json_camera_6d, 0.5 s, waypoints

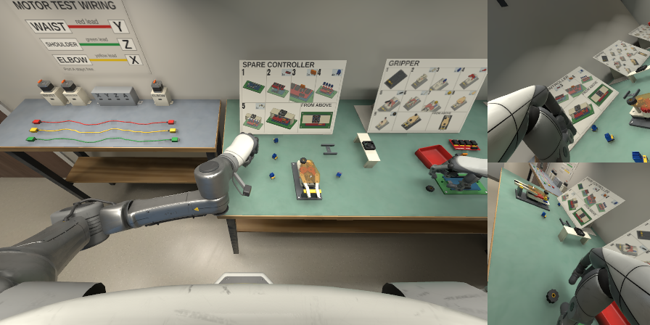R 709 69 722, -4 55 84, -71 -61 37, 20, tips 15 25 122, 17 76 123, 7 47 80, -11 44 71. L 38 -38 684, 29 7 95, -40 91 6, 0, tips 23 -48 87, 19 -51 134, 7 -47 80, -11 -43 71. Base. Head 0 55. Camera 1530, 0 -57 -82
{"right": {"position": [0.709, 0.069, 0.722], "rotation": [-0.708, 0.576, -0.409, -0.705, -0.607, 0.366], "gripper": 0.020, "thumb": [0.015, 0.025, 0.122], "index": [0.017, 0.076, 0.123], "middle": [0.007, 0.047, 0.080], "ring": [-0.011, 0.044, 0.071]}, "left": {"position": [0.038, -0.038, 0.684], "rotation": [0.868, 0.401, -0.292, -0.403, 0.913, 0.057], "gripper": 0.000, "thumb": [0.023, -0.048, 0.087], "index": [0.019, -0.051, 0.134], "middle": [0.007, -0.047, 0.080], "ring": [-0.011, -0.043, 0.071]}, "base": [0.000, 0.000, 0.000], "head": [0.001, 0.959]}

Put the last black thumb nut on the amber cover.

{"right": {"position": [0.698, 0.098, 0.755], "rotation": [-0.877, 0.394, -0.274, -0.480, -0.743, 0.466], "gripper": 0.020, "thumb": [0.015, 0.025, 0.122], "index": [0.017, 0.076, 0.123], "middle": [0.007, 0.047, 0.080], "ring": [-0.010, 0.044, 0.070]}, "left": {"position": [0.038, -0.038, 0.684], "rotation": [0.868, 0.401, -0.292, -0.403, 0.913, 0.057], "gripper": 0.000, "thumb": [0.023, -0.047, 0.087], "index": [0.018, -0.051, 0.135], "middle": [0.007, -0.047, 0.080], "ring": [-0.011, -0.043, 0.071]}, "base": [0.000, 0.000, 0.000], "head": [0.003, 0.959]}
